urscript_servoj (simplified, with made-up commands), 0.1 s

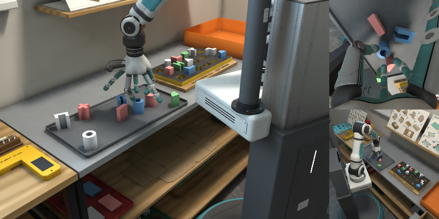R joints -47 19 120 0 41 103, 363 332 862, 0 0 -100, 57 -82 0, 50, tips 0 -32 146, 113 -36 129, 19 27 147, -20 26 146, -111 -36 131. Torso joints 604. Base. Camera -677 764 1410, 78 -41 -48, -47 -88 -2
servoj([-0.8290, 0.3298, 2.0907, -0.0002, 0.7208, 1.7916])
rq_move(175)
set_thumb([0.000, -0.032, 0.146])
set_index([0.113, -0.036, 0.129])
set_middle([0.019, 0.027, 0.147])
set_ring([-0.020, 0.026, 0.146])
set_little([-0.111, -0.036, 0.131])
set_torso([0.604])
set_base([0.000, 0.000, 0.0000])

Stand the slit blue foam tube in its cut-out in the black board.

servoj([-0.8291, 0.3339, 2.0910, -0.0004, 0.7171, 1.7963])
rq_move(174)
set_index([0.112, -0.036, 0.130])
set_middle([0.020, 0.027, 0.147])
set_ring([-0.020, 0.027, 0.147])
set_little([-0.113, -0.037, 0.129])
